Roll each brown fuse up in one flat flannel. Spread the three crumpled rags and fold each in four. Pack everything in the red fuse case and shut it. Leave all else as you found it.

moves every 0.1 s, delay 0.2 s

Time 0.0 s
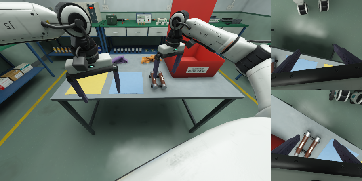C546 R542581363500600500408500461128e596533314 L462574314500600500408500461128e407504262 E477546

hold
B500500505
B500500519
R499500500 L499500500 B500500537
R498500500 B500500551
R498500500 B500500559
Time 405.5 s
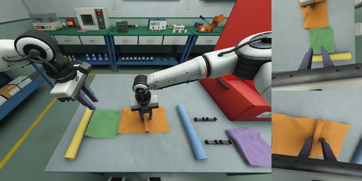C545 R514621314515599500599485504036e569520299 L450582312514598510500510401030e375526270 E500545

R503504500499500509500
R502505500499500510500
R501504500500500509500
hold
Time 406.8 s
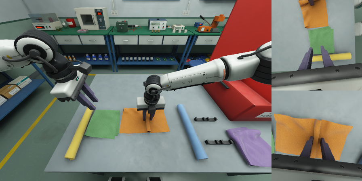C545 R515622314500600500600500505028e580521296 L450582311514599510500510401030e375526270 E500545

R498502500
R497502500500500500490
R496502500499500500490
R495502499499500500492
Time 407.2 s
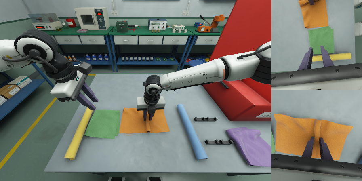C545 R515622314500600501600500505016e580521296 L450582312514599510500510401030e375526270 E500545

R495502499500500500492
R496504500500500501494
R497504500500500501494
R498504500500500500494
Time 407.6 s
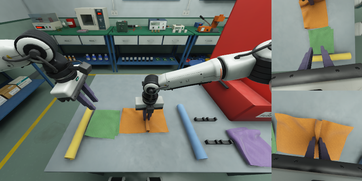C545 R513621314501600500600499505012e578522297 L450582312514598510500510401030e375526270 E500545

hold
hold
hold
R499502500
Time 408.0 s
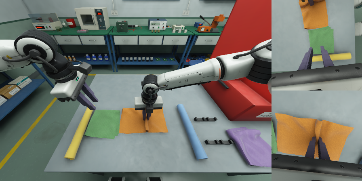C545 R513621314501600500600499505011e578521297 L450582312514598510500510401030e375526270 E500545

R499500499
R500499499
R501499499500500501495
R501499500
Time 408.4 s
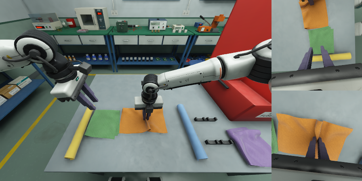C545 R513620314500600500600500505004e578521297 L450582311514599510500510400030e375526270 E500545

R500499500500500500500
hold
R500500500500500500490
hold
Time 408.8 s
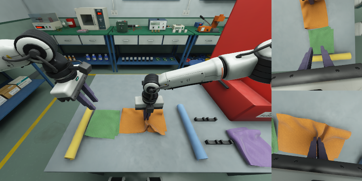C545 R513620314500600500600500505003e579521297 L450582311514599510501510400030e375526270 E500545

hold
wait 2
R500495500
R500490500
R500487500
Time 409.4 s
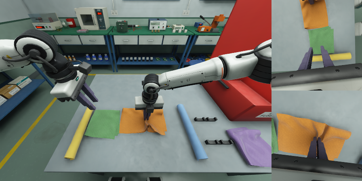C545 R513620314500600500600500505003e579520296 L450582311514599510500510400030e375526270 E500545

R500485500
R500484500
R500483500
R500484500
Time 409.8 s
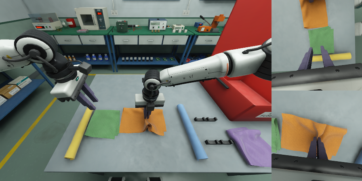C545 R513614314500600500600500505003e580517295 L450582311514599510500510400030e375526270 E500545

R500486500
R500488501
R500491500
R500495500
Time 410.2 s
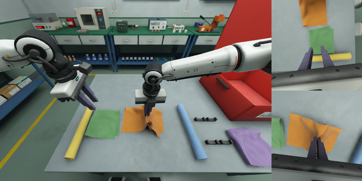C545 R513607314500600500600500505003e581514294 L450582311514599510500510400030e375526270 E500545

hold
hold
hold
hold
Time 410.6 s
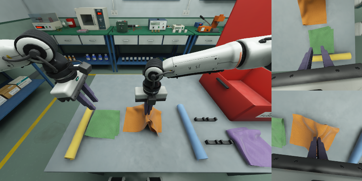C545 R513605314500600500600500505003e581514294 L450582311514599510500510400030e375526270 E500545

R499493500500501500500
R498486500
R497481500500501500500
R497479500e497488497
R497476500499501500500e497486496
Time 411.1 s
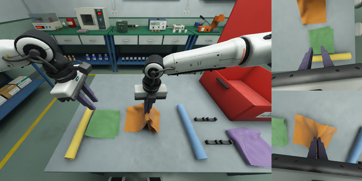C545 R512600314500600500600500503003e581511293 L450582311514599510500510400030e375526270 E500545

R496475500500502500500
R496476500
R497476500500501500500
R497477500499501500500
